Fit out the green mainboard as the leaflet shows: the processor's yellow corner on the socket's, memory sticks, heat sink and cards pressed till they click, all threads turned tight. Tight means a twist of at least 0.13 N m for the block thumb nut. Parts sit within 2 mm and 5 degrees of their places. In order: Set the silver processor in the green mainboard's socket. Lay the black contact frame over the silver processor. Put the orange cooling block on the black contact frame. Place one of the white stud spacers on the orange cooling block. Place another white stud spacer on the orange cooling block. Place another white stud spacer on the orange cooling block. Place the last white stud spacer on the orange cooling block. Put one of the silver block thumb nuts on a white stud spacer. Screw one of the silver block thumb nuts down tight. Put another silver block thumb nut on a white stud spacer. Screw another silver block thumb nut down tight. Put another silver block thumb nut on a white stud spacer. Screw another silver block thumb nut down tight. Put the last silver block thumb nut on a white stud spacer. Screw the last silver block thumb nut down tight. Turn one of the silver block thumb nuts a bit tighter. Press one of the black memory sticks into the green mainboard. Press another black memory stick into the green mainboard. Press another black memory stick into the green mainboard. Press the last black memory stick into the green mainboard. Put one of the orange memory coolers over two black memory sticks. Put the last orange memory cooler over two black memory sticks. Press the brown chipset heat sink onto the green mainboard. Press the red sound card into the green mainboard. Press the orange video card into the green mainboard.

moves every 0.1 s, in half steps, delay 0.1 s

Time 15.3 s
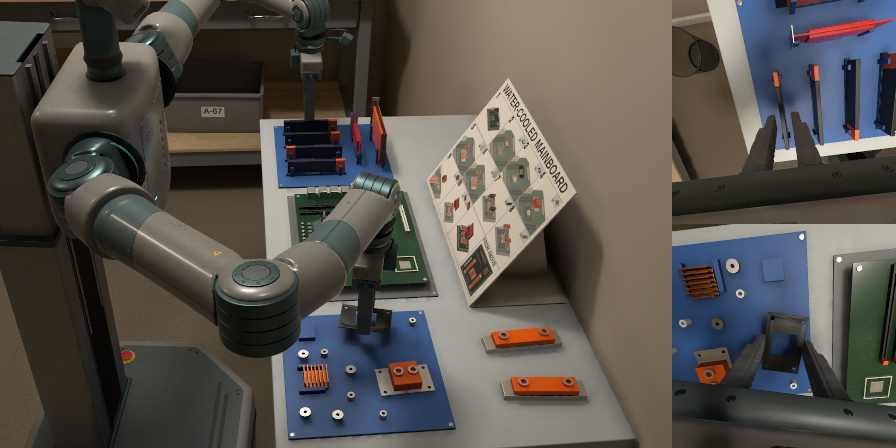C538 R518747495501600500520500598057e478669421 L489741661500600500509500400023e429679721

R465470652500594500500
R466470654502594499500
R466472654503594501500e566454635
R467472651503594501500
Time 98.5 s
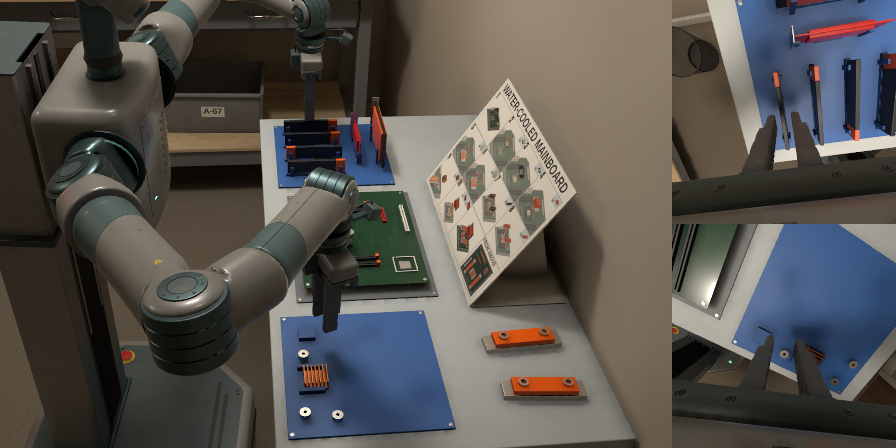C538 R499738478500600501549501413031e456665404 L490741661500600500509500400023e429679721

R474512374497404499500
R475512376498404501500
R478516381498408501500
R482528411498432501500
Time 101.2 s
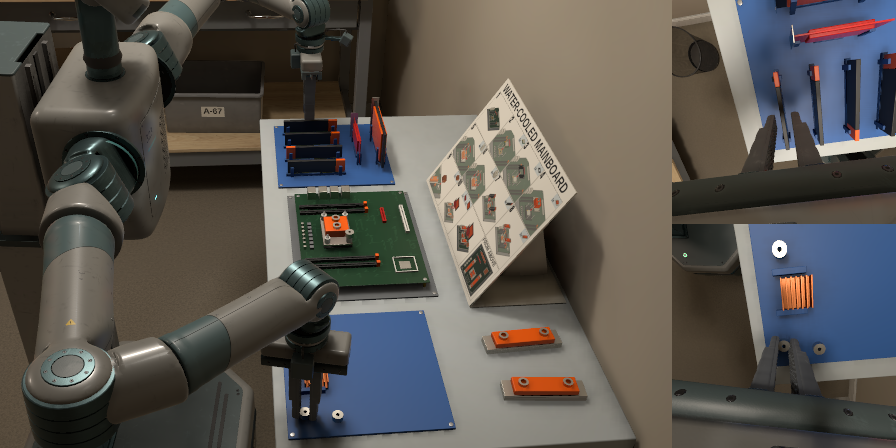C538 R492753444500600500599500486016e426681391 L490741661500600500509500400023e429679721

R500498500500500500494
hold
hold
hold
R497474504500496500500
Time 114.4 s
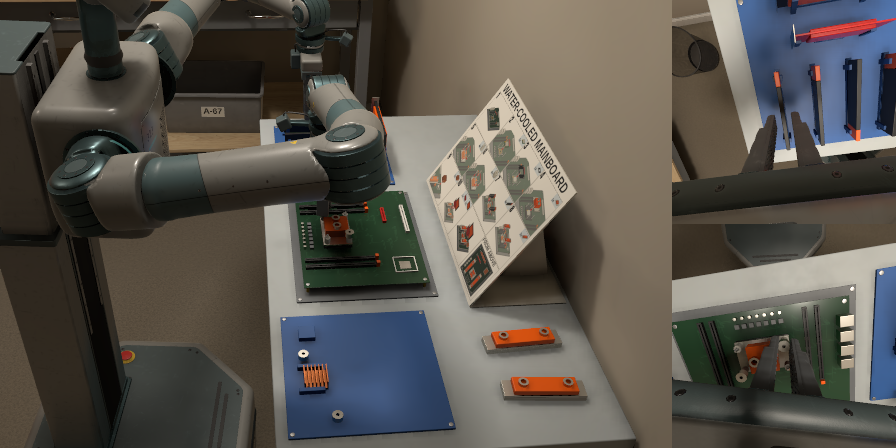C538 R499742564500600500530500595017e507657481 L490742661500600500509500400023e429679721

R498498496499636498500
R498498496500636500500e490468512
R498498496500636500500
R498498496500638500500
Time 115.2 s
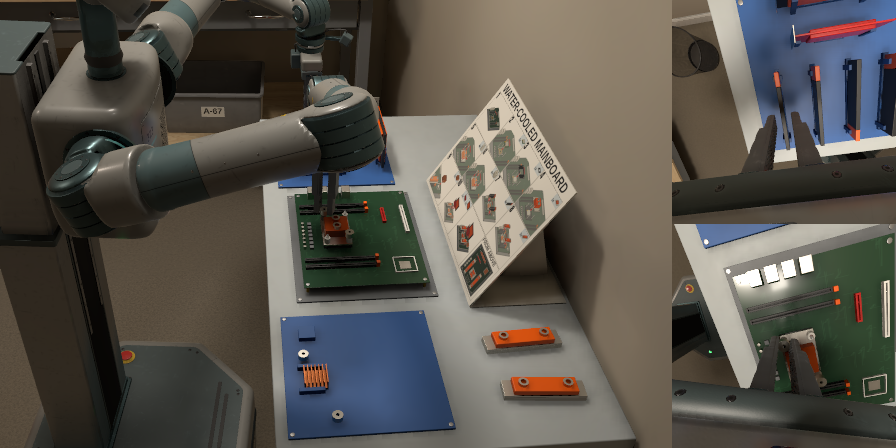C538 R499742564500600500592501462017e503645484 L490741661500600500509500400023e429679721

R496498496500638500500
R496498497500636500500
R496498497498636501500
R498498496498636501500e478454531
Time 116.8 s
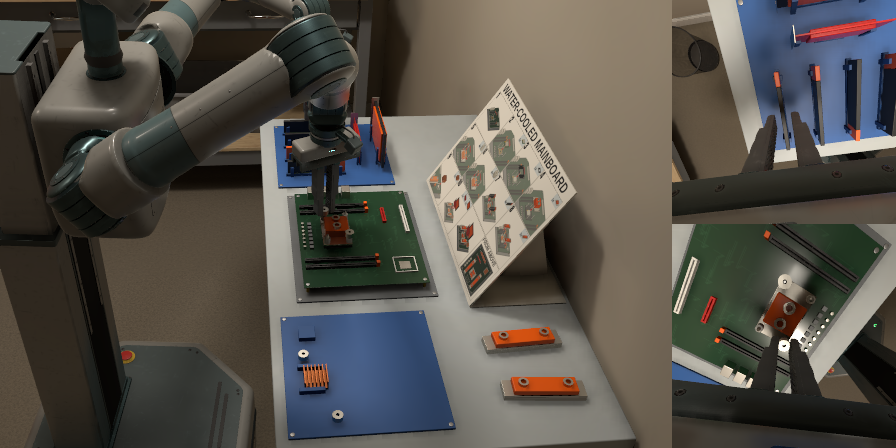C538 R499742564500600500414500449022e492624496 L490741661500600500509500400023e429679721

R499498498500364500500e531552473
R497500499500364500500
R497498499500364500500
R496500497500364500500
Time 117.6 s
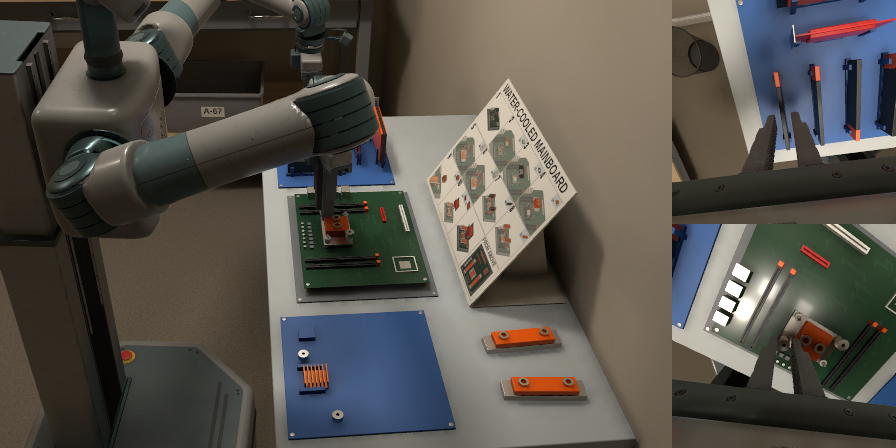C538 R499742564500600500555500416021e501641486 L490741661500600500509500400023e429679721

R497498499500364500500
R499498498500362500500e515540490
R499500498500364500500
R499498498500364500500
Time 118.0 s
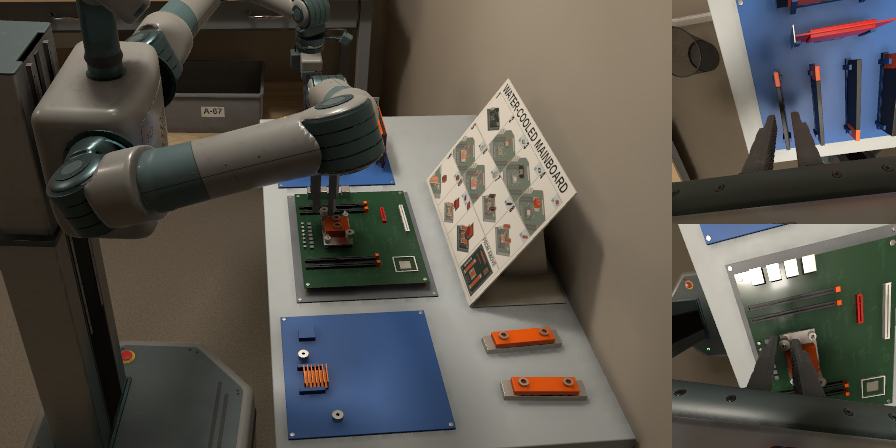C538 R499742564500600500599500484021e504648484 L490741661500600500509500400023e429679721

R497500499500364500500e511534495
R497498499500364500500
R496500497500364500500
R496498497500362500500e509532495
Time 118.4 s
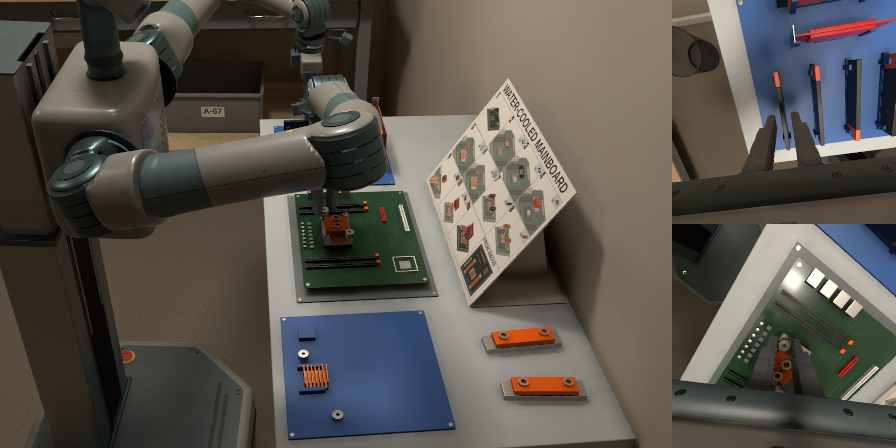C538 R499742564500600500578500562021e505653482 L490742661500600500509500400023e429679721

R498500496500362500500
R499498498500364500500
R499498498500364500500e507528496
R499498498500364500500
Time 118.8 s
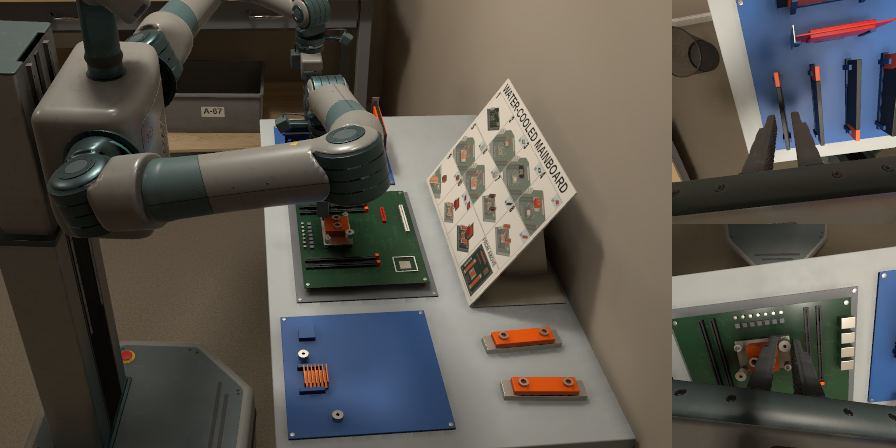C538 R499742564500600500507500600021e507659481 L490741661500600500509500400023e429679721

R497498499500364500500
R497500499500364500500e505524502
R499498498500364500500
R499500498500362500500
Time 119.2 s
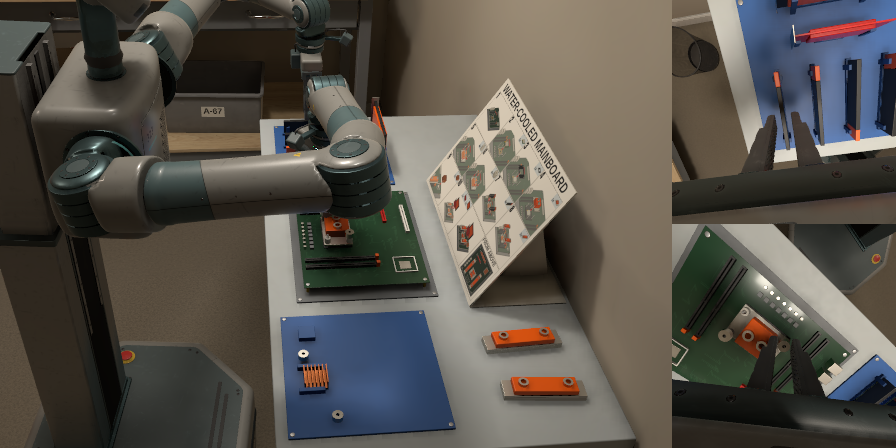C538 R499742564500600500431500573021e508663480 L490741661500600500509500400023e429679721

R497498499500370500500
R497498499500410500500
R496498497500454500500e501502502
hold
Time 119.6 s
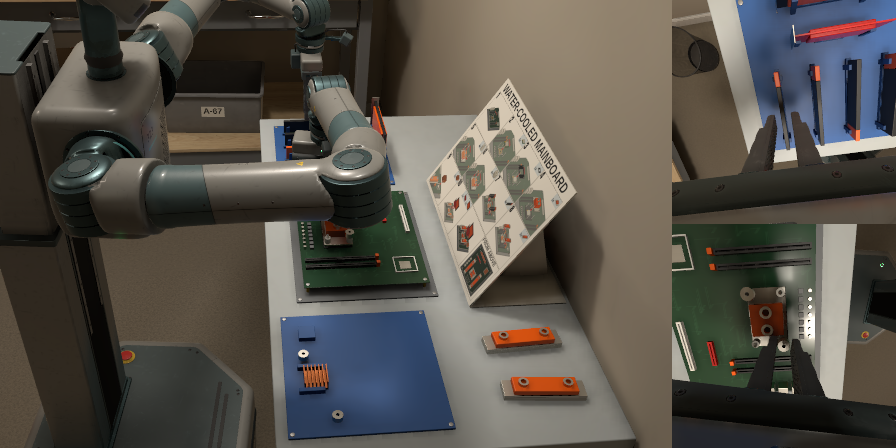C538 R499742564500600500400500506021e509668480 L490741661500600500509500400023e429679721

hold
hold
R499500498499546498491
R499500498499592498500
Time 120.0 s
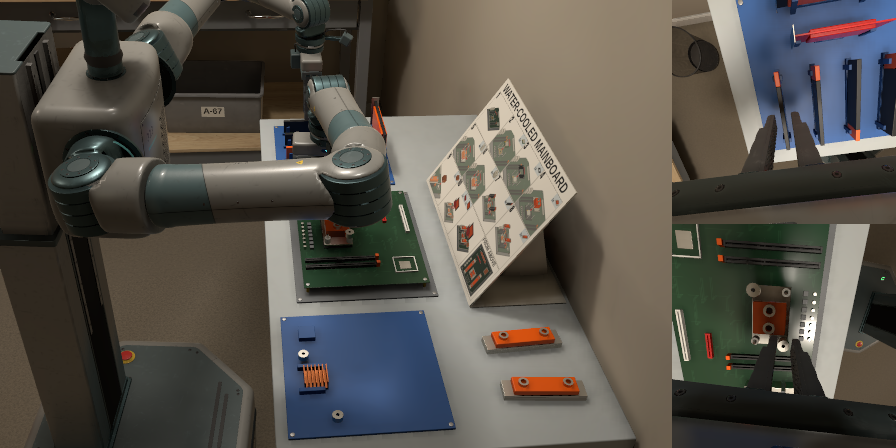C538 R499742564500600500400500499021e509667480 L489741661500600500509500400023e429679721

R497498499500626500500
R497498499502634499500e496480504
R497498499502636499493
R499498498500638500500e494472505
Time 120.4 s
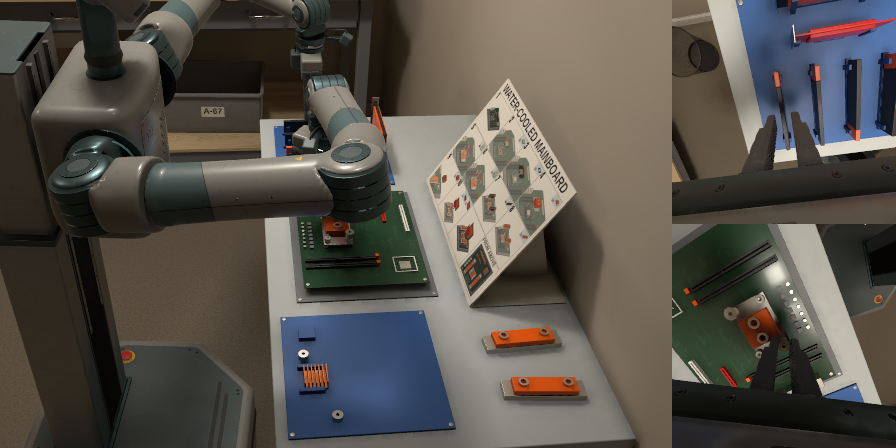C538 R499742564500600500419500559017e508665480 L490742661500600500509500400023e429679721

R499498498500638500500
R499498498500636500504
R499498498500636500500e494474505
R498498496500636500500
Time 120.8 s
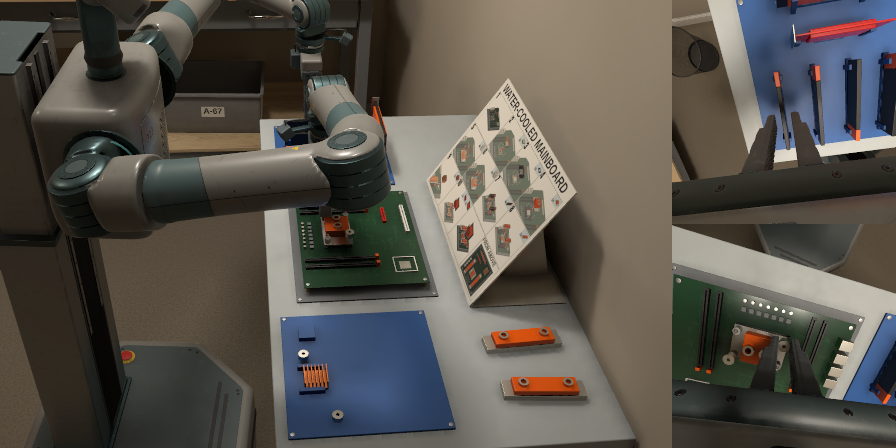C538 R499742564500600500489500599017e507660481 L489741661500600500509500400023e429679721

R498498496499638498500
R498498496499638498500
R498498496500636500500e492470506
R498498496500636500500
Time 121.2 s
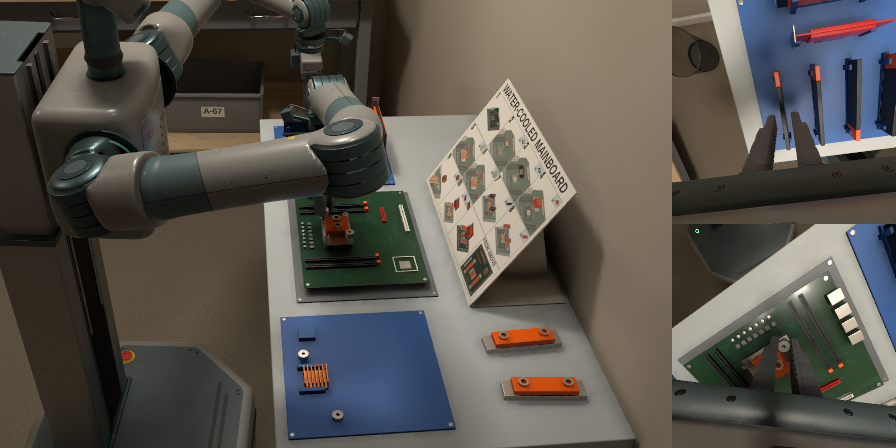C538 R499742564500600500566500575017e506655482 L490742661500600500509500400023e429679721

R498498496500636500500
R498498496500638500500e488466513
R497498495498638501500
R497498495498636501500
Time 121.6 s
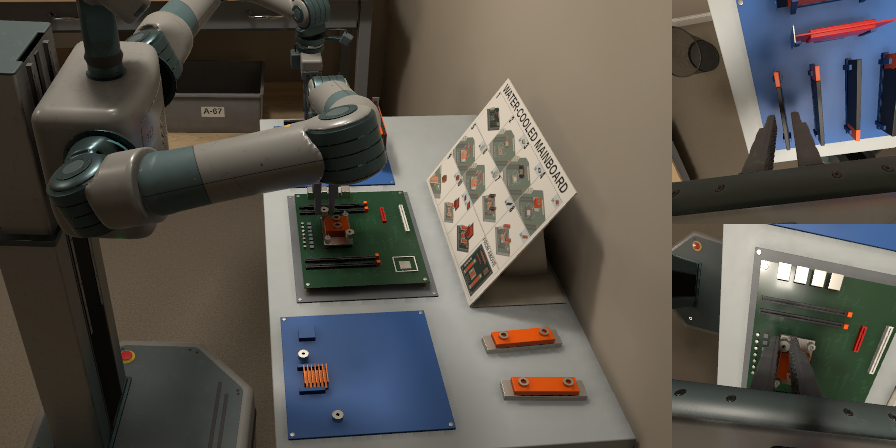C538 R499742564500600501600500502017e504649483 L490742661500600500509500400023e429679721

R497498495498636501500
R496498496498636501500e485460519
R496498496498636501500
R496498496498636501500
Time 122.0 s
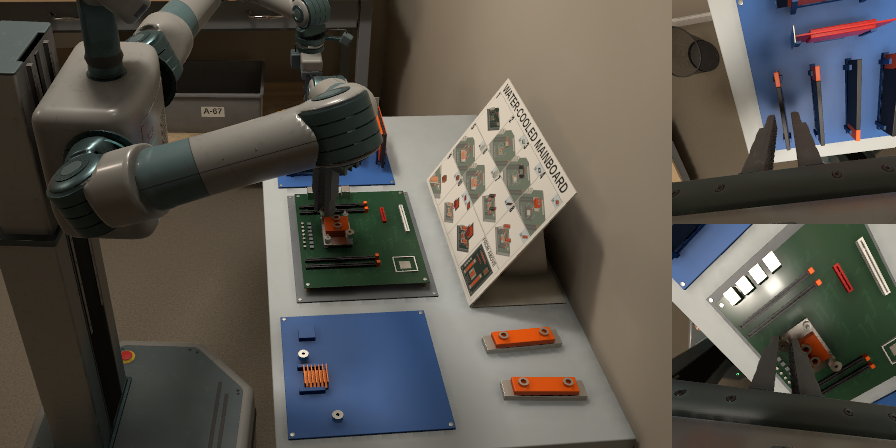C538 R499742564500600501569501428017e502643485 L490742661500600500509500400023e429679721

R496498496498636501500
R496498497497636499500e480454531
R496498497497638499500
R496498497498638501500
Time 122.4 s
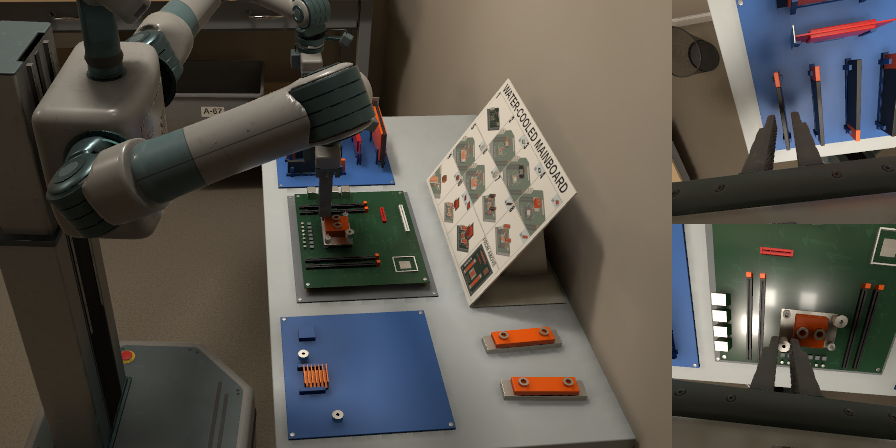C538 R500742564500600501494501400017e498635488 L490741661500600500509500400023e429679721

R496498497500636500500
R496498497500628500500e470452538
R496498497500590500500
hold
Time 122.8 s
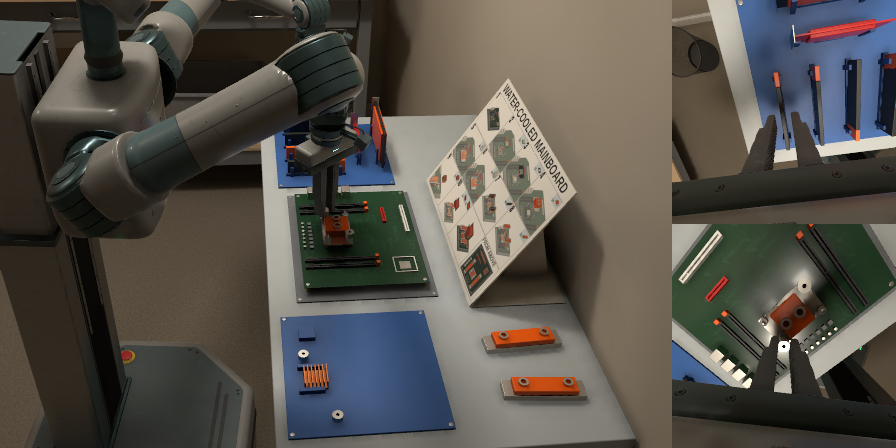C538 R499742564500600501422500437017e494627493 L490742661500600500509500400023e429679721

R496498497500514500500
hold
hold
R496498497500454500510
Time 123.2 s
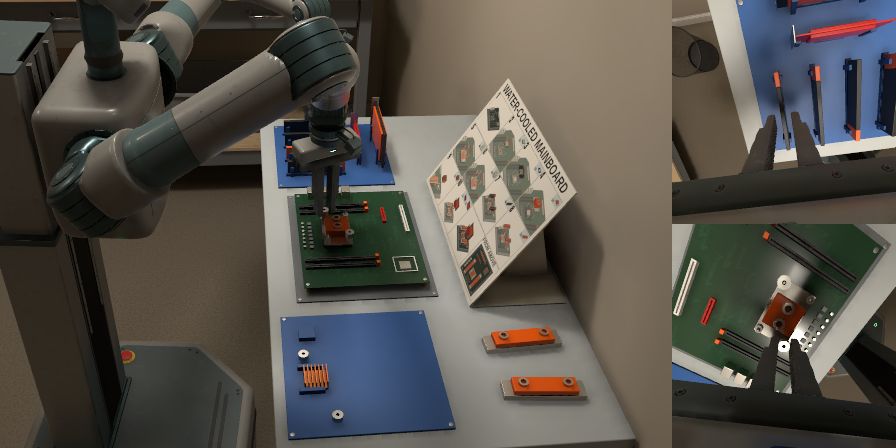C538 R499742564500600501411500454017e492624495 L490742661500600500509500400023e429679721

R496498497500408500504
R497498499500374500500
R499500498500366500500
R500500500500364500500
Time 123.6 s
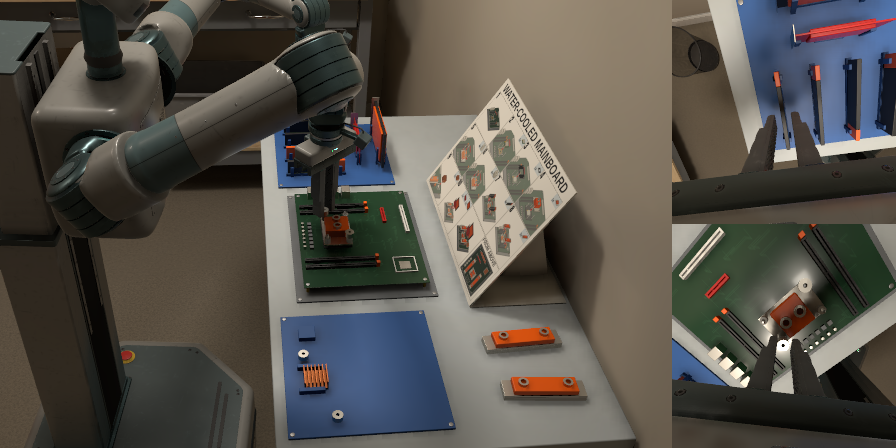C538 R499742564500600500438500421021e495629492 L489741661500600500509500400023e429679721

R499498498500364500500e525548478
R499498498502362499500
R497498499502362499500
R496500497500364500500
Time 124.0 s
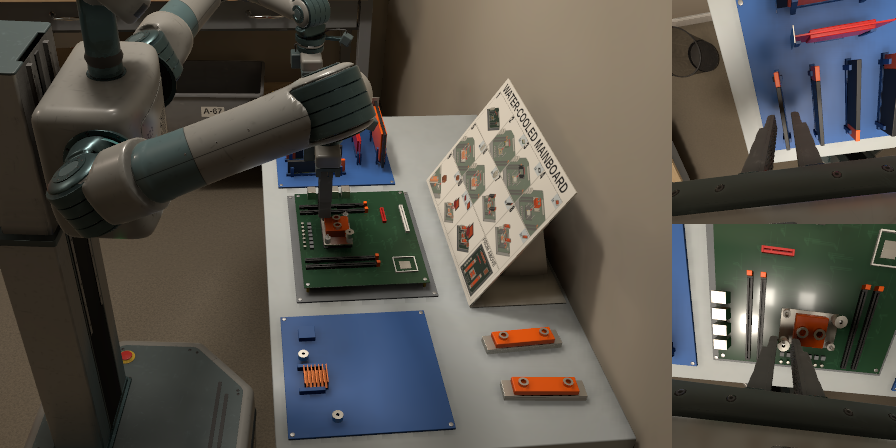C538 R499742564500600500517500401021e500637487 L490741661500600500509500400023e429679721

R499498498500364500500e518542486
R499498498500364500500
R499498498500364500500
R496500497500364500500e513538491
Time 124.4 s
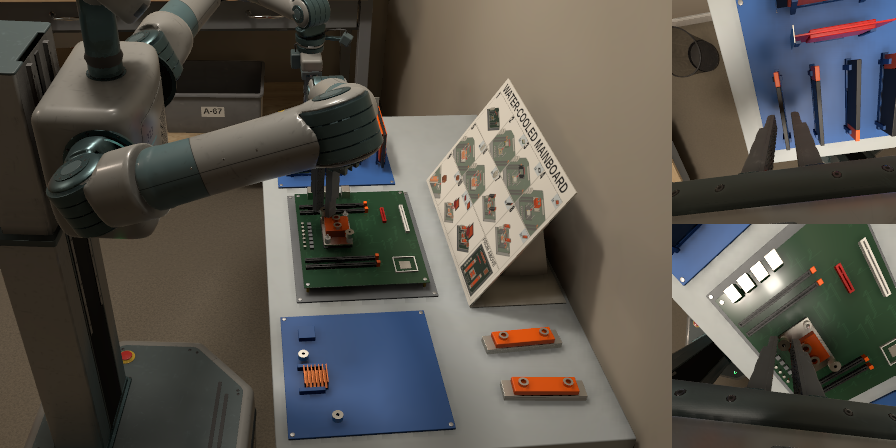C538 R499742564500600500584500446021e503645484 L490741661500600500509500400023e429679721

R497500499500364500500
R497498499500364500500
R497498499500364500500e512536492
R499498498501362502500
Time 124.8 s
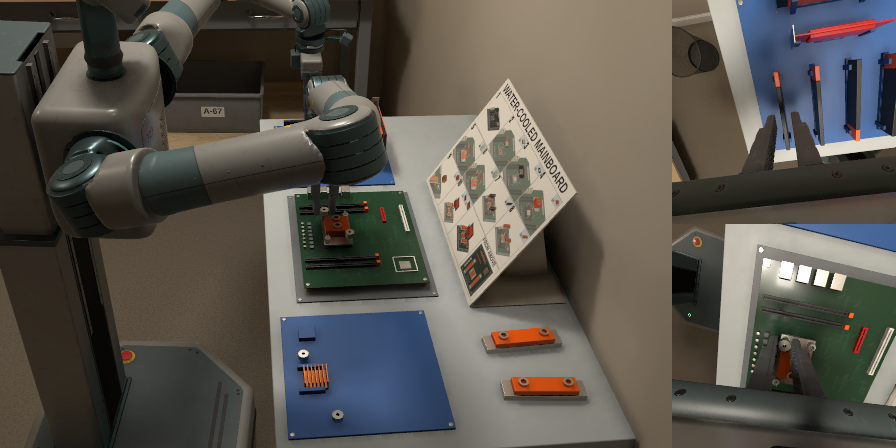C538 R499742564500600499597500525021e505651483 L490741661500600500509500400023e429679721

R499500498500362500500e509530495
R498498496500364500500
R496498497500364500500
R497498499500364500500e507528496
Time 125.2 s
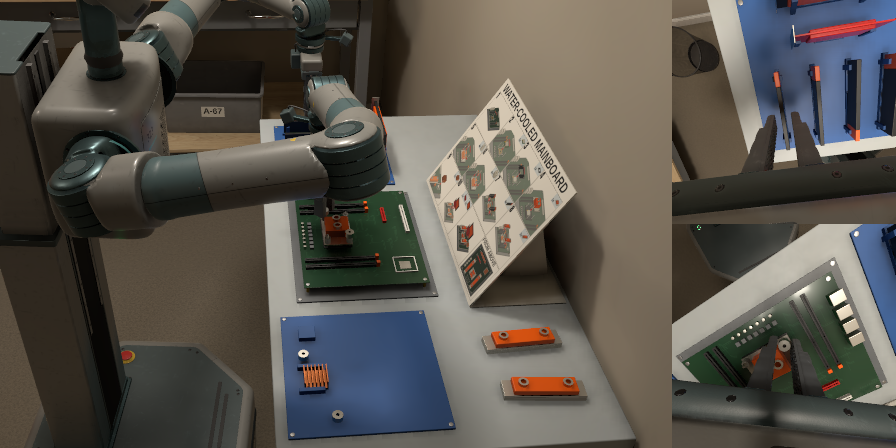C538 R499742564500600500546500589021e506657481 L490741661500600500509500400023e429679721

R499500498500364500500
R499498498500364500500
R497500499500364500500e505522497
R499498498500362500500
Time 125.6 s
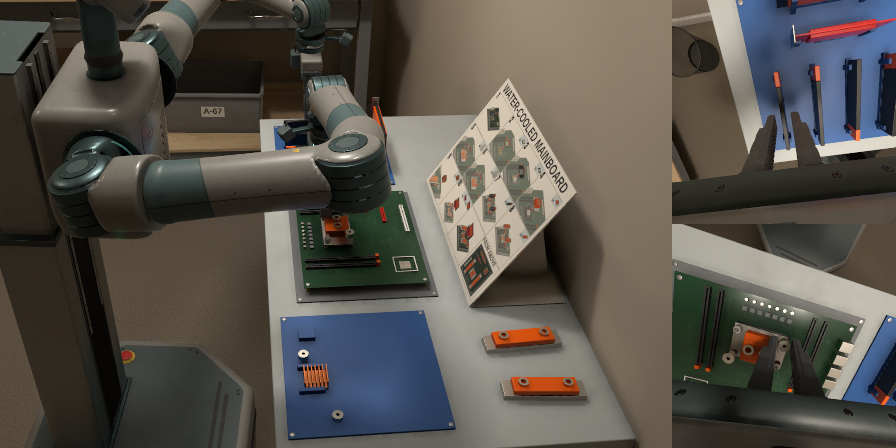C538 R499742564500600500466500594021e508662480 L490742661500600500509500400023e429679721

R497498499500362500500
R497498499500364500500
R498500496500372500500e504524500
R499500498500410500500
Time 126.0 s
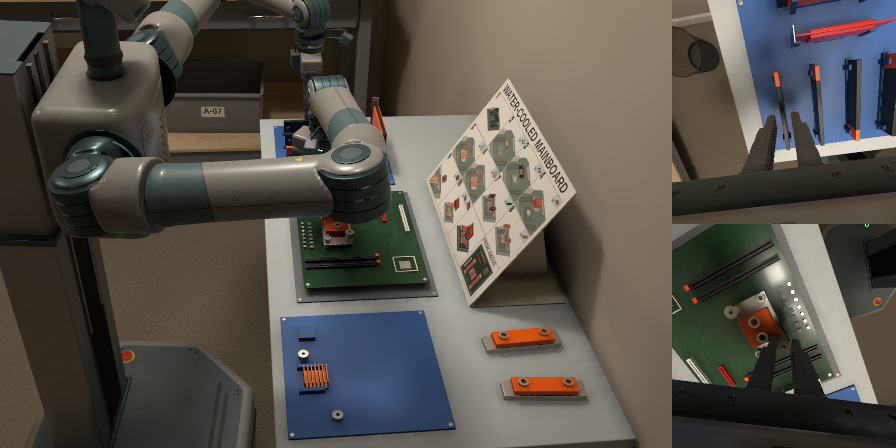C538 R499742564500600500408500538021e508666480 L490741661500600500509500400023e429679721

hold
R497498499
hold
R496498497502498499500
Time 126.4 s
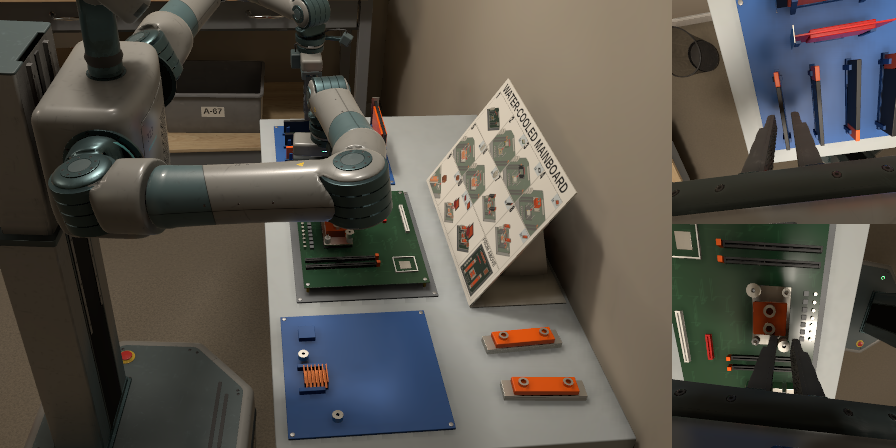C538 R499742564500600500400500500021e509668480 L490741661500600500509500400023e429679721

hold
R499498498
hold
R499498498500508500488
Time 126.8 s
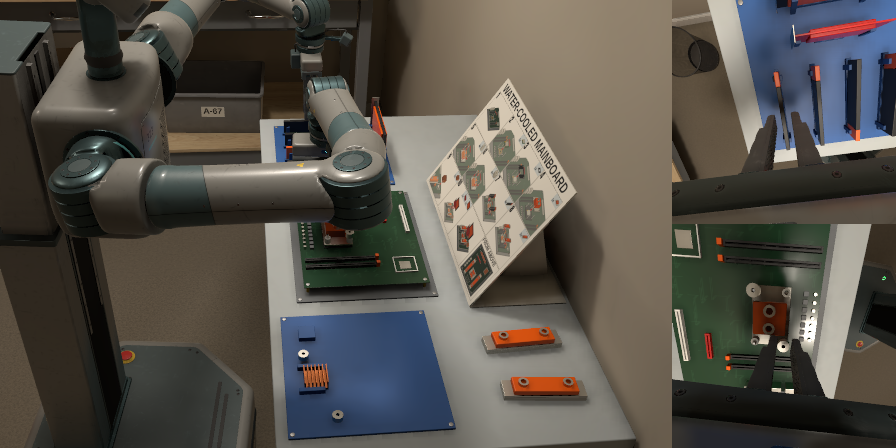C538 R499742564500600500400500499021e509668480 L490741661500600500509500400023e429679721

R497498499500548500500
R496498497500590500500e497484504
R496498497500622500500
R496498497500634500500
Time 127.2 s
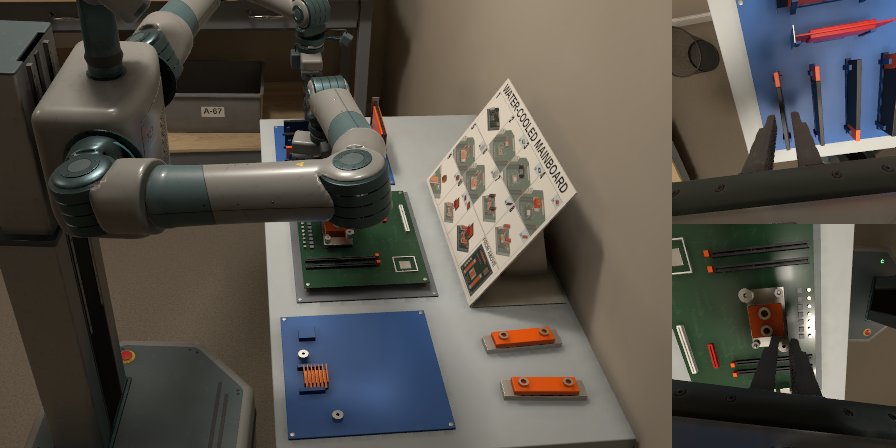C538 R499742564500600500403500523017e509667480 L490742661500600500509500400023e429679721

R496498497500636500500e496476504
R498498496498636501500
R498498496498636501500
R498498496500638500500e495476507
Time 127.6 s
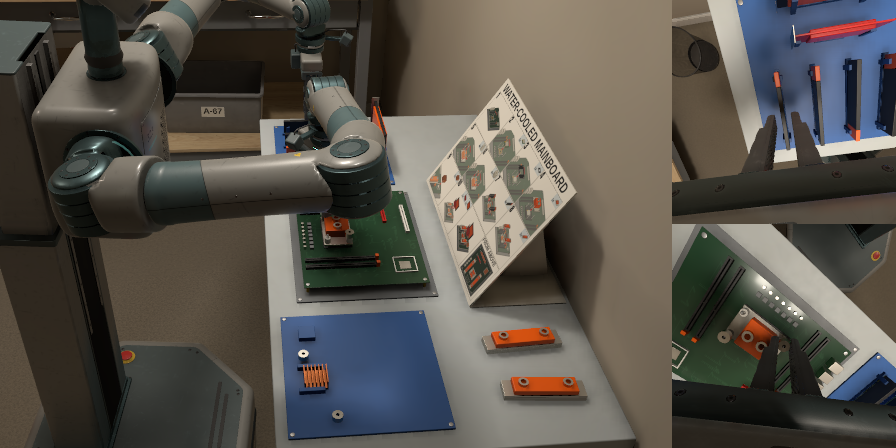C538 R499742564500600500449500586017e508662480 L490742661500600500509500400023e429679721

R498498496500638500500
R498498496500636500500
R498498496500636500500e493472508
R498498496500636500500
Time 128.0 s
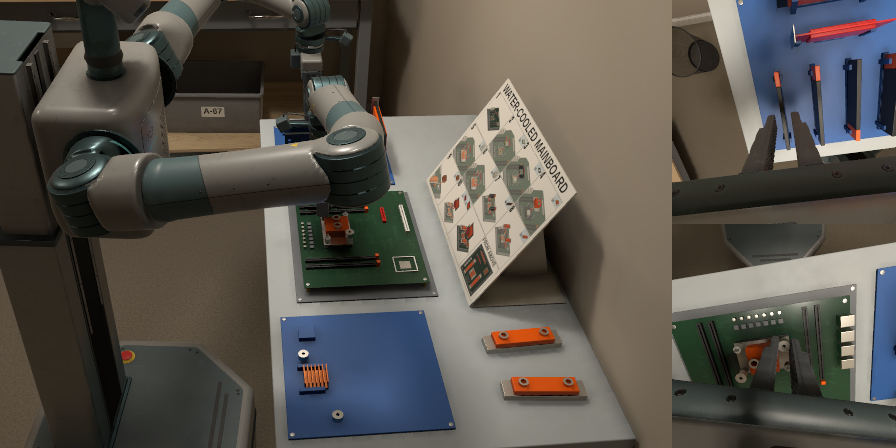C538 R499742564500600500530500595017e507658481 L490742661500600500509500400023e429679721

R498498496500638500500
R498498496500638500500e492470511
R498498496500638500500
R498498496500636500500
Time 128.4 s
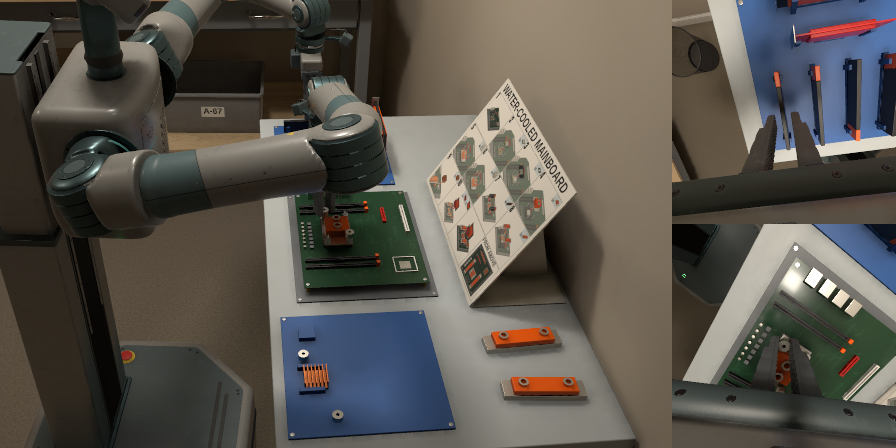C538 R499742564500600500591500542017e505653482 L490741661500600500509500400023e429679721

R498498496500636500500e488466513
R498498496500636500500
R498498496500636500500
R496498497500636500500e486462516
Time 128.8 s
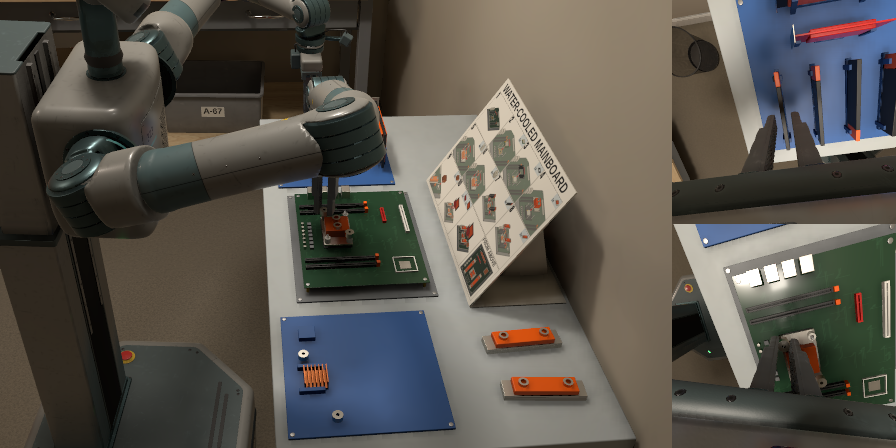C538 R499742564500600500592500462017e503647484 L490742661500600500509500400023e429679721

R496498497500638500500
R496498497500638500500
R496498497500636500500e481458521
R496498497500636500500
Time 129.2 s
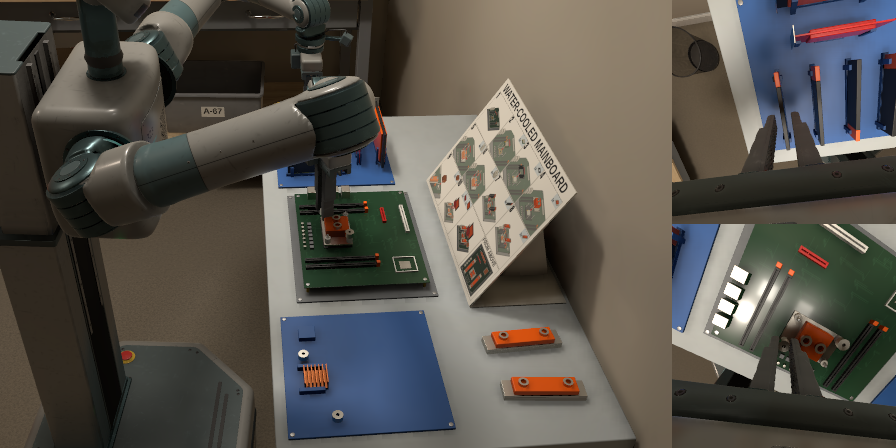C538 R499742564500600500534500406017e501640486 L490742661500600500509500400023e429679721

R496498497500636500500
R496498497500638500500e476454528
R496498497500636500500
R496498497500630500500
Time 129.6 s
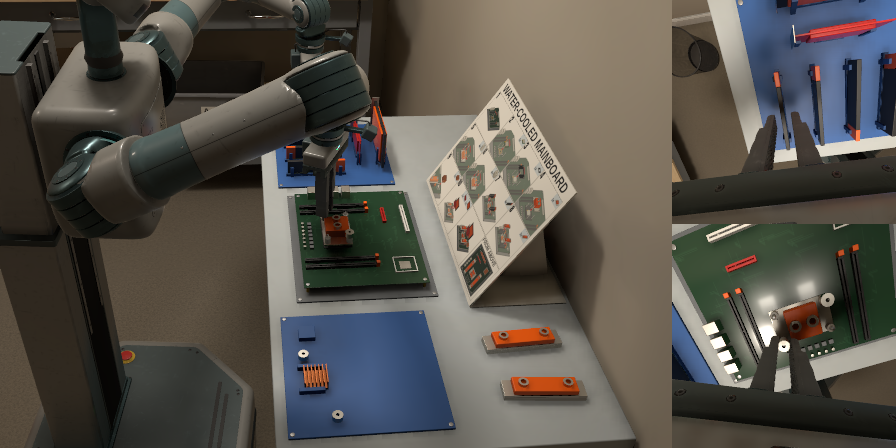C538 R499743564500600500454500411017e497632490 L490741661500600500509500400023e429679721

R496498497500590500500
R496498497500546500500
R496498497500514500500
hold
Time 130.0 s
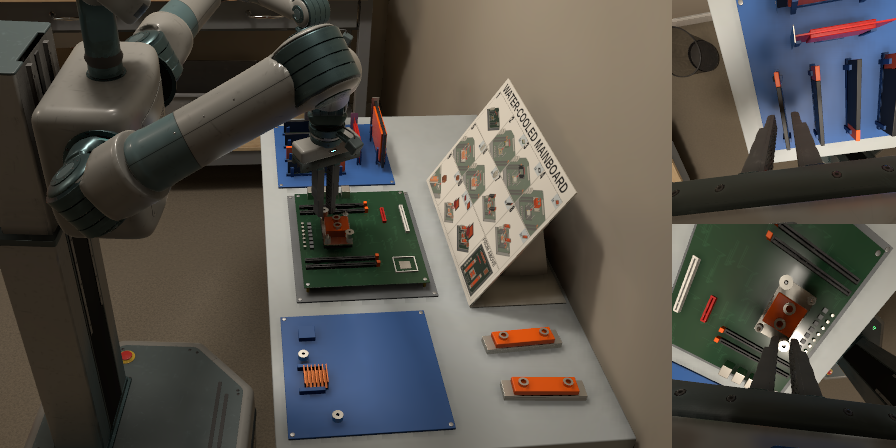C538 R499743564500600500412500453017e493626495 L490742661500600500509500400023e429679721

hold
R496498497500456500510
R496498497500412500504
R497498499500380500500e528546472
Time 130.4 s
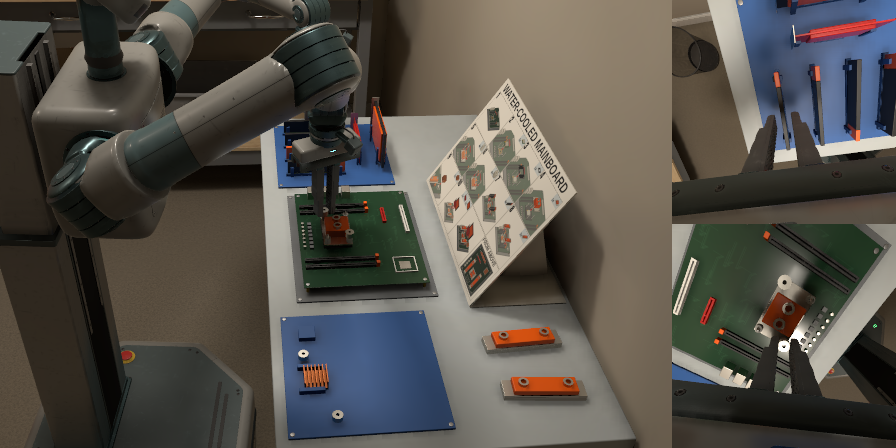C538 R499743564500600500414500450025e493626494 L490742661500600500509500400023e429679721

R499498498500372500500
R499498498500372500500
R499498498500372500500
R499498498500372500500e521544480
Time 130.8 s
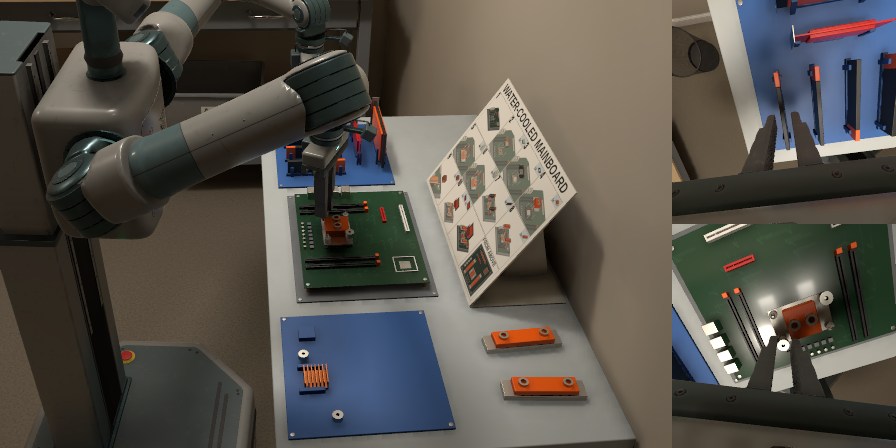C538 R499742564500600500471500404021e498634489 L490741661500600500509500400023e429679721

R499500498500370500500
R499500498500372500500
R499500498500372500500e517538485
R497498499501372502500
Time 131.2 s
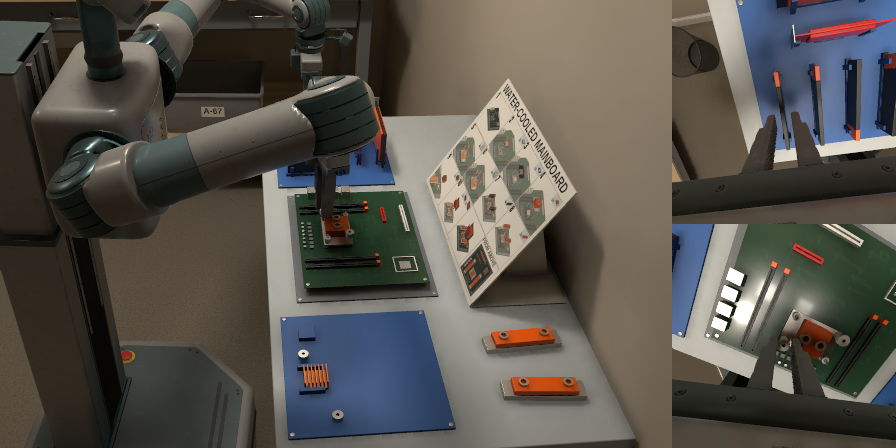C538 R499742564500600499547500412021e501642486 L490741661500600500509500400023e429679721

R496498497500370500500
R497498499500370500500
R499498498502372499500e511534490
R499498498501372502500
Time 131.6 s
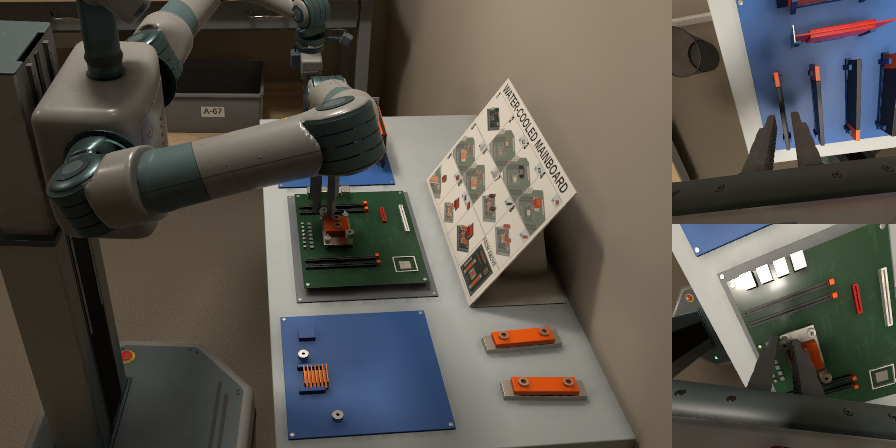C538 R499742564500600500596500471021e504648484 L490741661500600500509500400023e429679721

R498498496500372500500
R497500499500372500500e511532495
R497500499500372500500
R497498499500370500500
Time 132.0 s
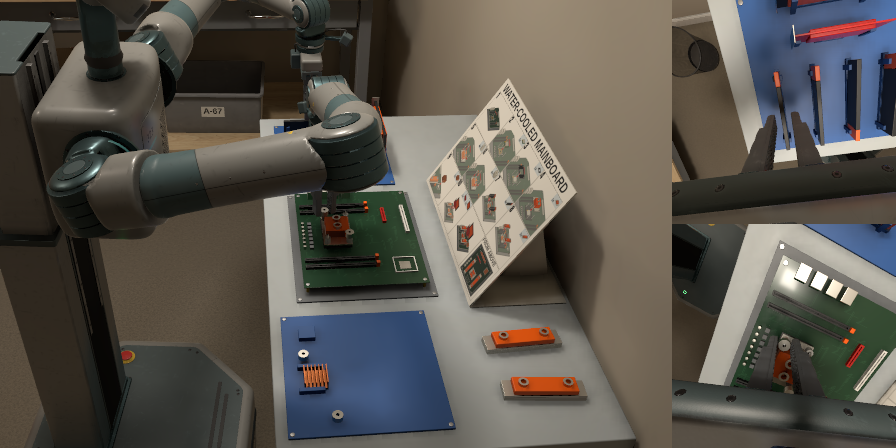C538 R499742564500600500589500546021e506654482 L490741661500600500509500400023e429679721

R498498496500370500500e507528496
R498498496500370500500
R499500498500372500500
R497500499500372500500e506526499
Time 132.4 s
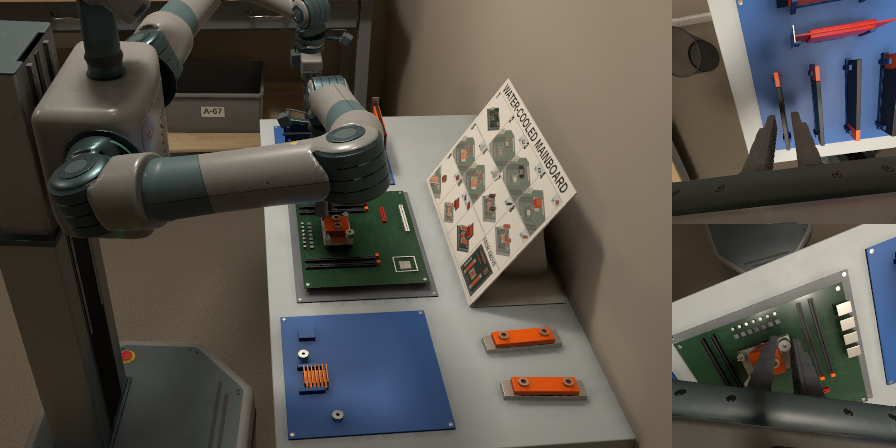C538 R499742564500600500530500595021e507659481 L490742661500600500509500400023e429679721

R497498499500378500500
R497498499500414500500
hold
hold
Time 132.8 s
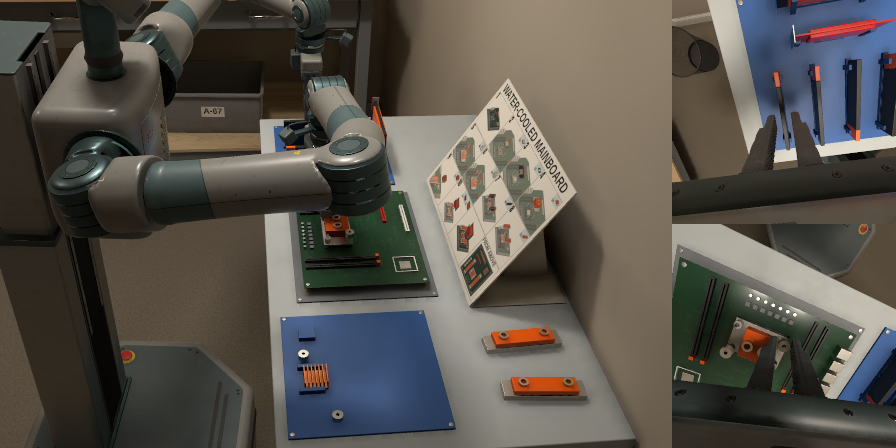C538 R499742564500600500460500592021e508663480 L490742661500600500509500400023e429679721

hold
hold
R498498496500544500488
R498498496500586500500e496482502
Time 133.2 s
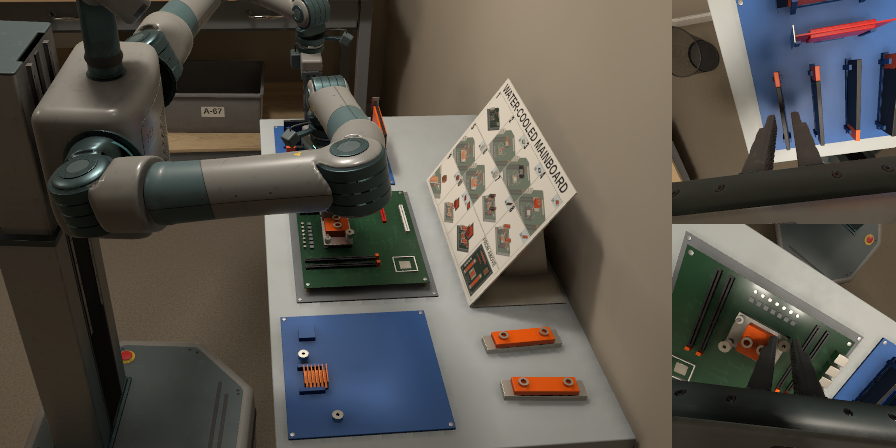C538 R499742564500600500455500589021e508663481 L490741661500600500509500400023e429679721

R498498496500618500500
R498498496500626500500
R498498496500630500500
R498498496500630500500e493472508
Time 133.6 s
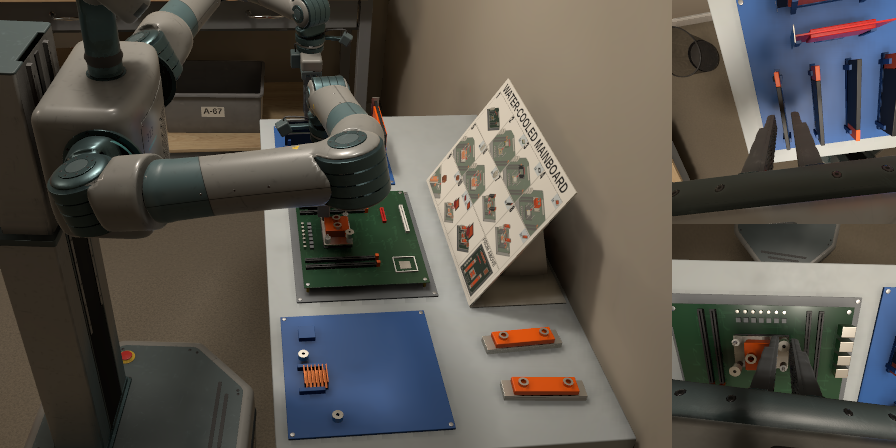C538 R499742564500600500513500599017e507660481 L489741661500600500509500400023e429679721

R498498496500630500500
R498498496500630500500
R498498496500630500500
R498498496500630500500e491470509
